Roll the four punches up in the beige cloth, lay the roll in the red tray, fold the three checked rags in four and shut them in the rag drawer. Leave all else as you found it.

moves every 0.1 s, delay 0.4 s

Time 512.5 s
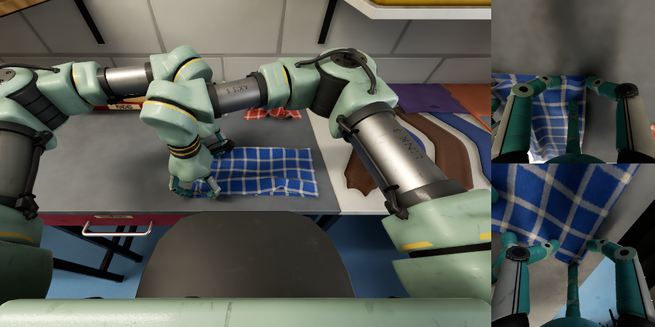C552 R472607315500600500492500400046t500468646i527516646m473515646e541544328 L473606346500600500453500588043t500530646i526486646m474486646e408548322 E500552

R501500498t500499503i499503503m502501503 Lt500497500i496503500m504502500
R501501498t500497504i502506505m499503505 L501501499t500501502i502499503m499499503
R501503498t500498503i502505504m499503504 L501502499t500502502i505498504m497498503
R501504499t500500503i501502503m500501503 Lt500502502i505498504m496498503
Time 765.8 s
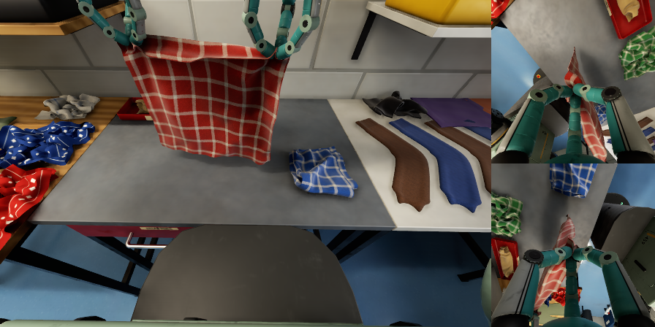C548 R513524327501600500469500405003t500489643i505505642m489502643e571490297 L449524345492600502508498600003t500509643i504493643m489498644e413489291 E502543

hold
hold
hold
hold
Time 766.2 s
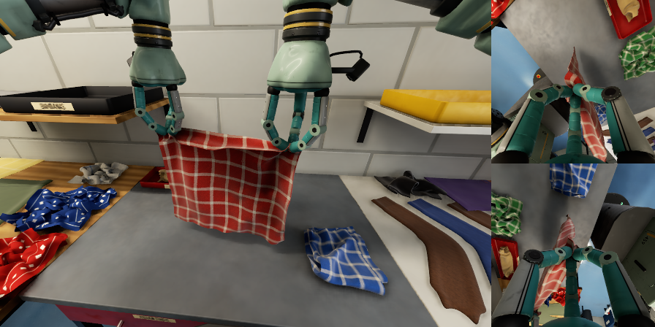C528 R520529325500600500463500407003t500489643i505505642m489502643e576495291 L458529347493600503515498599003t500509643i504493643m489498644e417494297 E506527

hold
R499499495500504500500 L500500506501504502500
R495499491500509500500 L503500511501509503500
R493499488500513500500 L506500515501512504500
R491499487500514500500 L507499516502514504500
R491499487500514500500 L507499515502514503500t500480487
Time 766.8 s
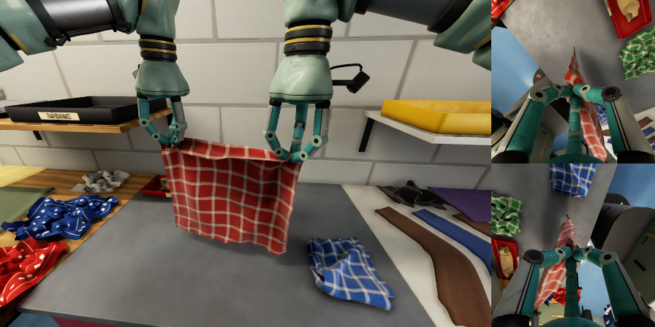C526 R522535321500600500460500408003t500489643i505505642m489502643e577501286 L460535346493600503518498598003t500509643i504493643m489498644e419500295 E506526

R490499487500514499500 L508499515502515503500
R489499488500515499500 L508499514502515503500i477519478
R488499489500515500500 L509499514503515503500
R488499489500515500500e492504506 L509499514503514503500
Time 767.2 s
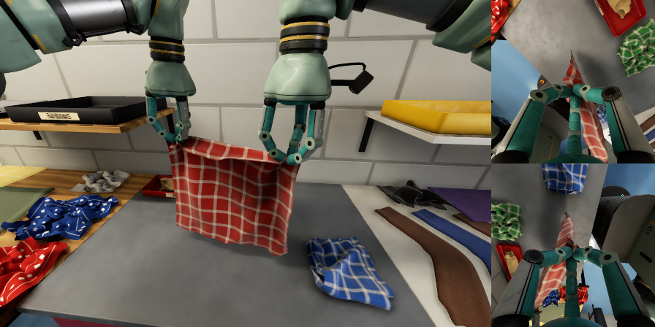C526 R519534318500600500447500415002t500490643i505505642m490502643e576501286 L463534350490599506532498595002t500509643i503493643m489498644e425499297 E506526

R488499490500514500500 L510499514503514503500
R488499490500514500500 L511500514503514503500
R488499490500515500500 L511499513503515502500
R488498490500515500500 L511499513504515502500
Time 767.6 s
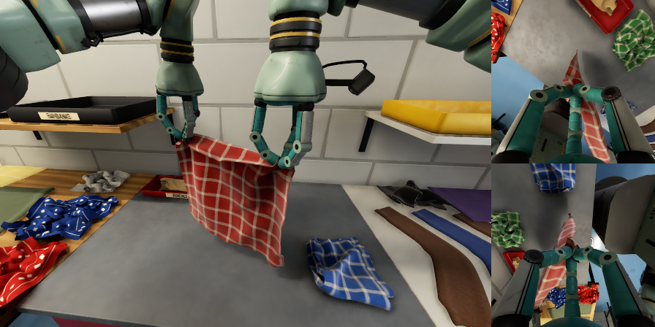C526 R515534315500600500434500425002t500490643i505505642m490502643e575501287 L466534355489599510547497588002t500508643i503493643m489498644e430499298 E506526

R488498491500515500500 L511498512504515502500
R487498491500514500500 L512498512504515503500
R487499492500515500500 L512499511504515503500
R487499492500515500500 L513499511504515502500
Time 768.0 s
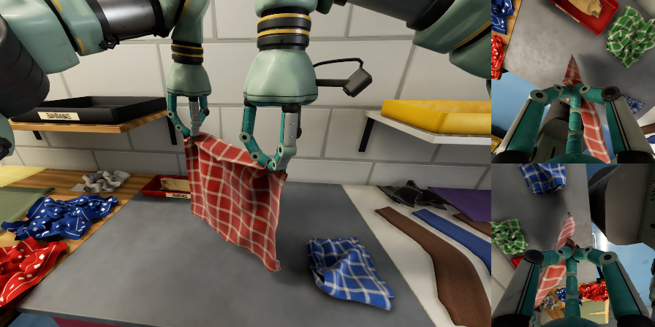C526 R511534312500600500423500437002t500490643i505505642m490502643e572501288 L470534360488598514561496579002t500508643i503492643m489499644e434500300 E506526

R487499493500515500500 L512499510503514502500t500480487
R486498493500514500500 L512499509503514502500
R486498494500514500500 L513499508503514502500
R486499494499514500500 L513498507504514502500
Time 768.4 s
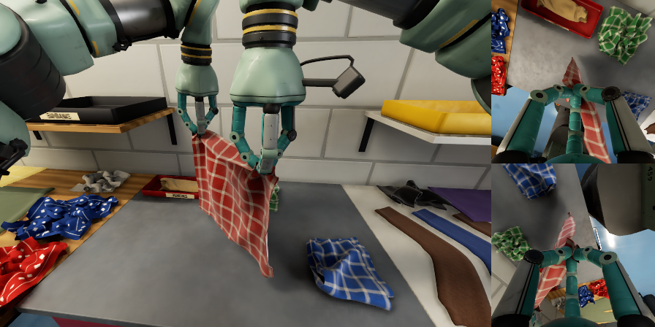C526 R507534310500600500413500451002t500490643i505505642m490502643e568501289 L474534364488597520574495567002t500508643i503492643m489499644e437500301 E506526

R486499494499514500500 L513498506503514502500
R486499495500515500500 L513499505503514501500
R486499495500515500500 L514499505503515501500
R486499496500515500500 L514499504503515501500
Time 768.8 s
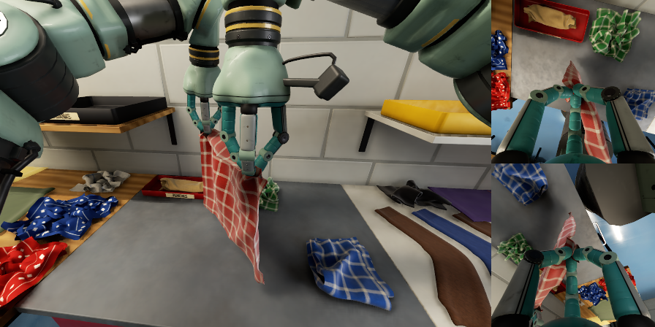C526 R502534309500600500406501465002t500490643i505505642m490502643e564501290 L478534367490596525584495555002t500508643i502492643m489499644e440501302 E506526

R486499496500514500500 L515499503503515501500
R485499497500514500500 L516499503503515500500
R485499497500514500500 L516499502503515500500
R484499497500515500500 L516499501503515500500
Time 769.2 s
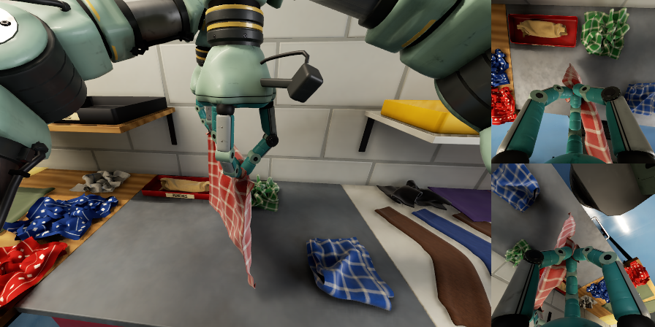C526 R497534308501600500402501481002t500490643i505505642m490502643e560501290 L482534369493595529591494540002t500508643i502492643m489499644e441501303 E506526

R484499498500515500500 L516499501502515500500
R484499498500515500500 L517499500502515499500
R485499498500514500500 L517499499502514499500
R489499498500510500500 L512499499502510499500
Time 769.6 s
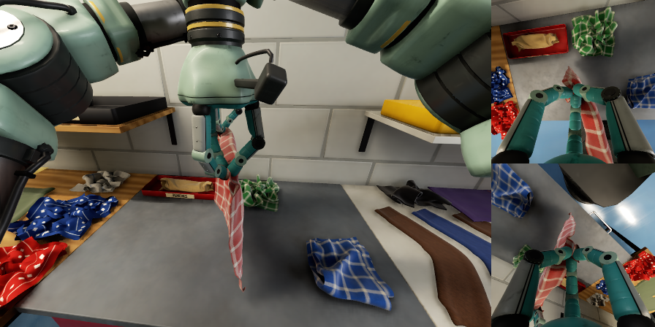C526 R492534308501600500400501497002t500490643i505505642m490502643e555501291 L487534370498594533597494524002t500508643i502492643m489499644e442502304 E506526

L507499499
hold
R500499498500501501500
hold
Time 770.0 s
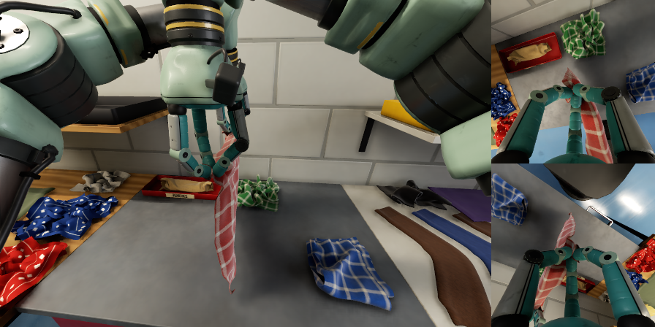C526 R487534308501600500401501513002t500490643i505505642m490502643e550501291 L493534370504594535599493509002t500508643i502492643m489500644e443503305 E506526

hold
hold
E500501
E497515
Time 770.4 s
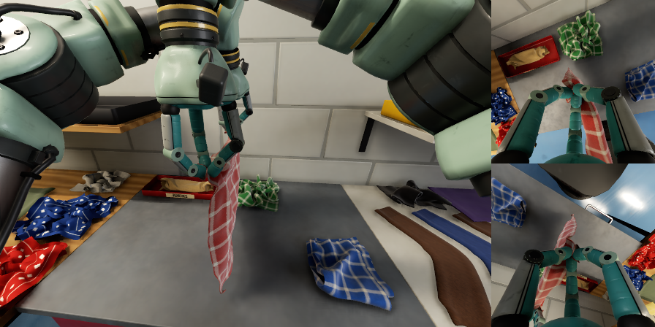C526 R487534308500600500401500516002t500490643i505505642m490502643e549502291 L493534371505594535600493507002t500508643i502492643m489500644e443503305 E506526

E491542
E484572
E480590
E481586
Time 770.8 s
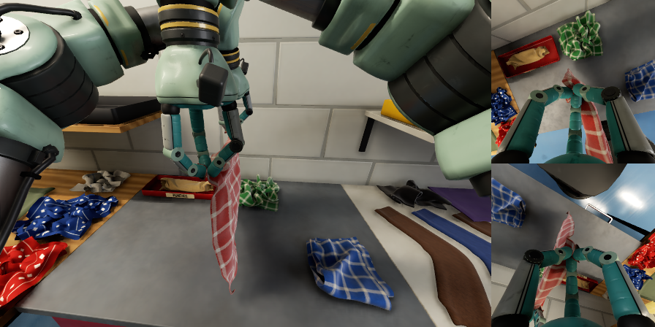C526 R487534308500600500401500516002t500490643i505505642m490502643e549502291 L493534371505594535600493507002t500508643i502492643m489500644e443503305 E506526

E487561
hold
hold
hold
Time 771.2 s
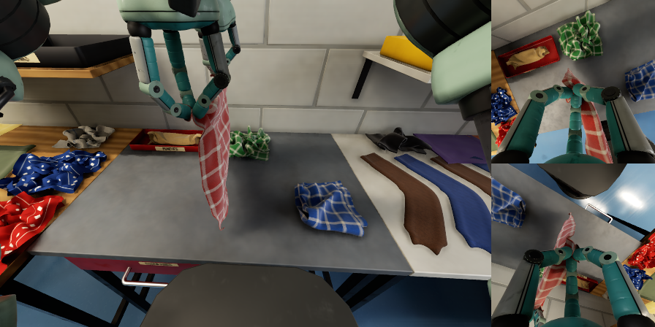C539 R481524309500600500400500509002t500490643i505505642m490502643e545492296 L484524372502594535599493513002t500508643i502492643m489500644e437494303 E501545

hold
hold
hold
hold
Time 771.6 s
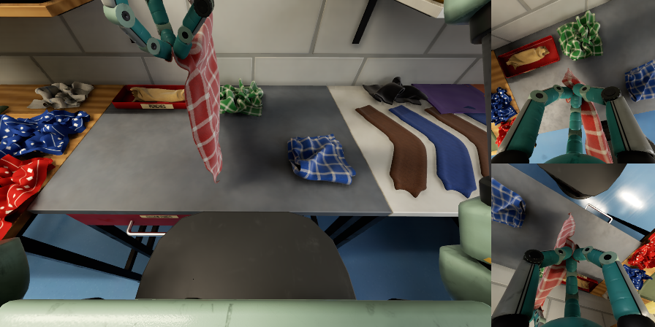C552 R480521310500600500400500505002t500490643i505505642m490502643e544489300 L480521373501594535598493518002t500508643i502492643m489500644e437490302 E500551

hold
hold
hold
hold
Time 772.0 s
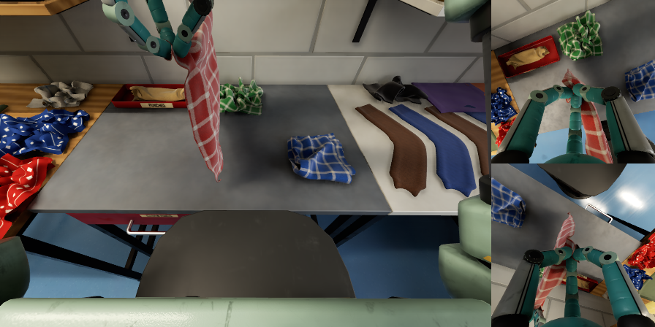C552 R480521310500600500400500505002t500490643i505505642m490502643e544488300 L480521373501594535598493518002t500508643i502492643m489500644e437490302 E500552

R494505497 L495506497499500501500
R488512497 L490513496
R486519497 L488519496498501501500
R488521498e491519514 L491520497
R496521498 L497521498498500500500
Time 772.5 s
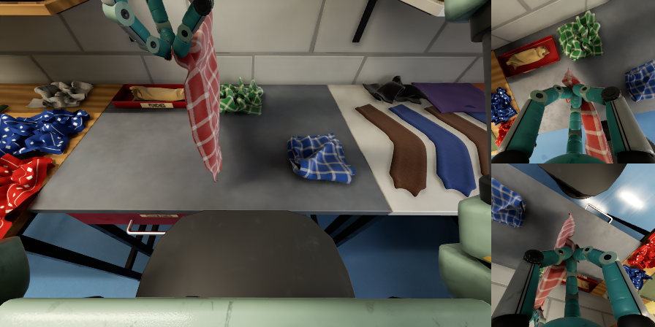C552 R480521310500600500400500505002t500490643i505505642m490502643e544489300 L480521373501594535598493518002t500508643i502492643m489500644e436490302 E500552

R503521498499499500500 L505521498497500500500
R511521498 L512521498
R517521498 L517520498498500500500
R520520498500500500500 L519520498498500500500
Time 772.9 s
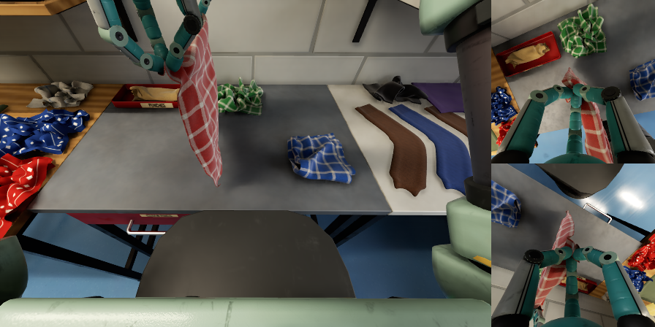C552 R476527310500600500400500504002t500490643i505505642m490502643e541494304 L476527372500594533598494517002t500508643i502492643m489500644e431493303 E500552

R520519498 L520519499
R520518498 L520518499498500500500
R519518498 L520518499
R520517498 L519517499
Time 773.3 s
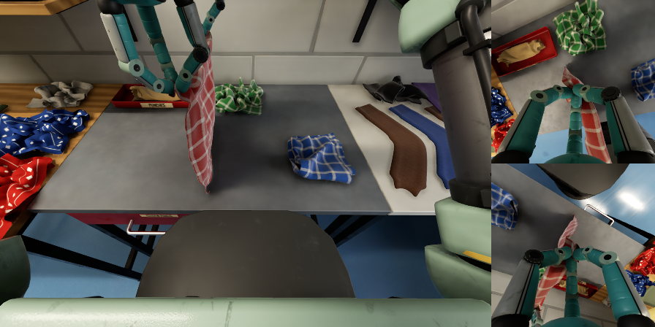C552 R479534309500600499400500504002t500490643i505505642m490502643e546499309 L480534372500595531598494517002t500508643i502492643m489500644e432496305 E500552

R520516498 L520516499499500500500
R521516498 L520516499
R521516499 L521515499499500500500t500480487
R521516499 L521515499499500500500
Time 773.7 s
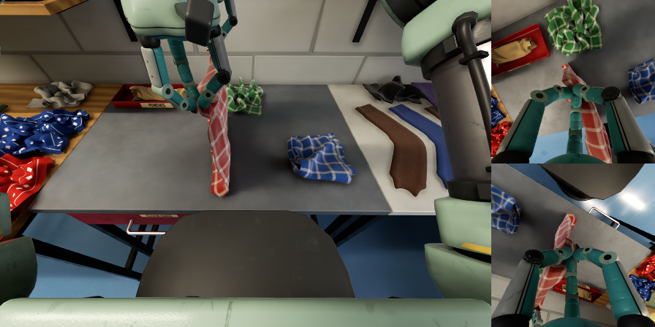C552 R485540309500600500400500504002t500490643i505505642m490502643e552504312 L486540372500596529598495517002t500508643i502492643m489500644e436498308 E500552

R521515499 L521515498
R521515498 L521515498499500500500
R522514498 L522515498499500500500
R522514498 L522515499
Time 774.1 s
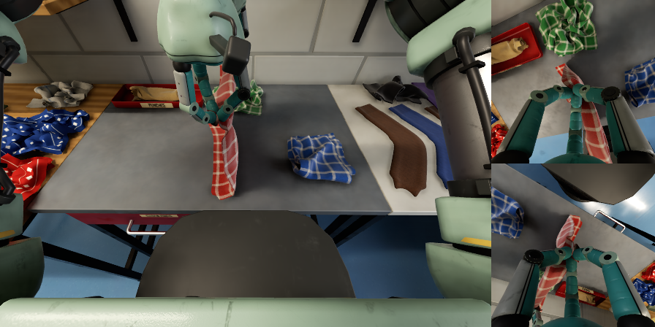C552 R492546309500600500400500504002t500490643i505505642m490502643e559509315 L492546371500596527598495517002t500508643i502492642m489500644e440501311 E500552

R522514498 L522514499499500500500
R522515498 L522514499
R521515498 L521514499499500500500
R521515498 L521515499
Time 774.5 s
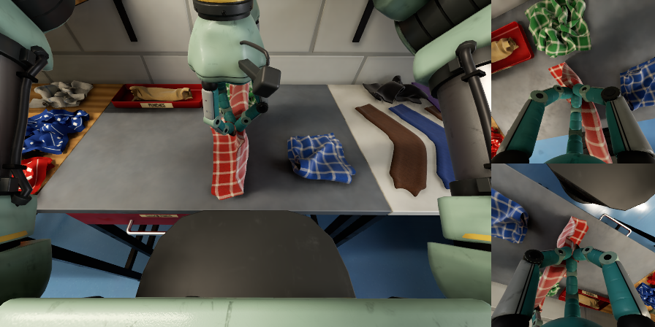C552 R499551309500600500400500504002t500490643i505505642m490502643e566513317 L499551371500597526598495518002t500508643i502492642m489500644e446504313 E500552

R521514498 L521514499499500500500
R522514498 L521514499
R522514499 L521514498499500500500
R522514499 L521514499
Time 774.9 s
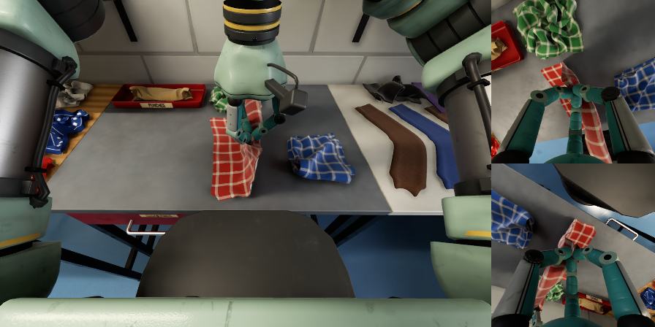C552 R506556309500600500400500504002t500490643i505505642m490502643e573518318 L506556371500597525598496518002t500508643i502492642m489501644e452507314 E500552

R521514498 L522514498499500500500
R521513498 L521514499
R521513498e522517498 L521513498
R521513499e523516497 L521513499
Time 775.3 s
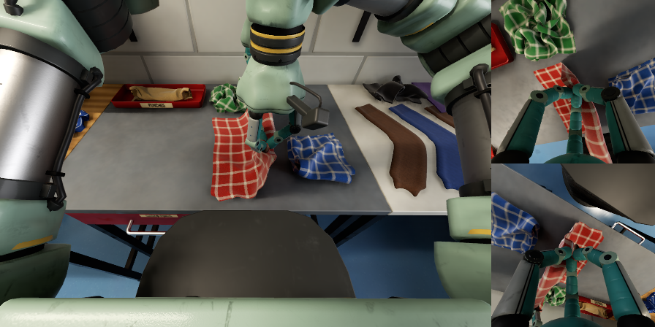C552 R513561309500600500400500504002t500490643i505505642m490502643e580522317 L514561371500597523598496518002t500508643i502492642m489501644e458510315 E500552

R521513498 L521513499499500500500
R521513498 L522513499
R521512498 L521512498
R515508499 L514508498
